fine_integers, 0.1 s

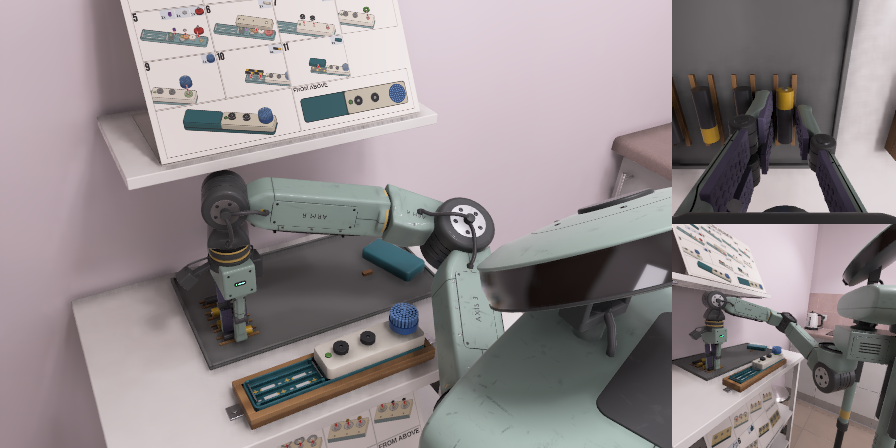R 682 12 890, 0 0 -100, -93 36 0, 19. Base. Camera 38 475 1611, 56 -62 -55, -73 -68 1
68153,1168,88992,17797,-25850,-22,1940,0,0,0

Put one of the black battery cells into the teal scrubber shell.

68153,1168,88992,17828,-25905,52,937,0,5,0
